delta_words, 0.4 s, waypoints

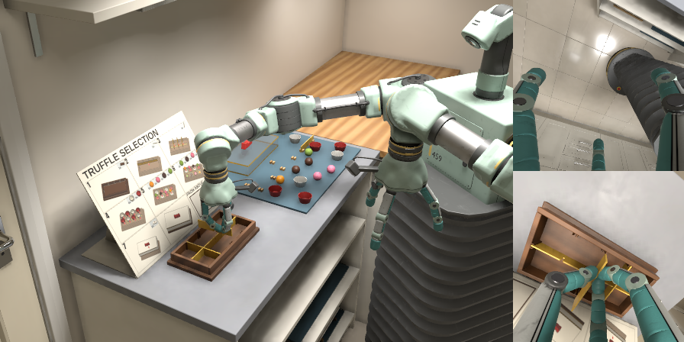R -90 857 1194, 7 100 0, -47 3 -88, 0, tips 0 -9 146, 6 3 146, -6 3 145. L 266 628 890, 0 100 0, -40 0 92, 142, tips 0 82 147, 71 -41 147, -71 -41 147. Base. Camera 1786, 0 50 87, 100 0 0

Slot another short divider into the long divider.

R down 5 away 1 tipnear 1 open 8t500517490i487485489m513486489 L right 0 B500500500
